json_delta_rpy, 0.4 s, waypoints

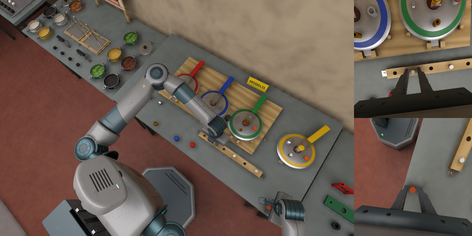R 434 -490 871, 0 0 -100, 97 23 0, 36. L 511 -93 879, 0 -1 -100, 10 -100 1, 29. Base. Camera 254 -238 1961, 19 34 -92, 68 -72 -12

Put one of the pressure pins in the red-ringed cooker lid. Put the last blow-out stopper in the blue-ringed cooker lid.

{"right": {"position": {"x": 0.0, "y": -0.2, "z": 0.2}, "grip": 0.00}, "left": {"position": {"x": 0.2, "y": 0.3, "z": 0.0}, "grip": 0.00}, "base": {"forward": -0.2, "left": 0.0, "turn_left": 0.0}}
